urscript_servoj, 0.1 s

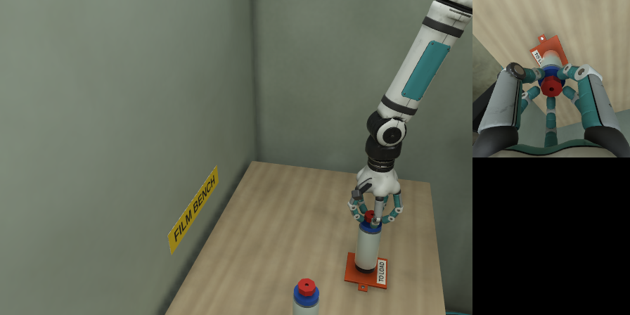R joints 4 29 130 -1 21 101, 450 -28 998, 0 -1 -100, -25 -97 1, 45, tips 0 -31 146, 29 -10 146, 18 24 147, -18 25 146, -28 -9 146. Torso joints 858. Base. Camera 831 764 1675, -4 -86 -51, -99 9 -6
servoj([0.0693, 0.5121, 2.2620, -0.0185, 0.3613, 1.7697])
rq_move(182)
set_thumb([0.000, -0.031, 0.146])
set_index([0.029, -0.010, 0.146])
set_middle([0.018, 0.024, 0.147])
set_ring([-0.018, 0.025, 0.146])
set_little([-0.028, -0.009, 0.146])
set_torso([0.858])
set_base([0.000, 0.000, 0.0000])

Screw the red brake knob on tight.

servoj([0.0676, 0.5135, 2.2572, -0.0235, 0.3703, 1.3131])
rq_move(183)
set_thumb([0.000, -0.030, 0.146])
set_index([0.029, -0.009, 0.147])
set_middle([0.018, 0.024, 0.146])
set_ring([-0.018, 0.024, 0.146])
set_little([-0.029, -0.009, 0.146])
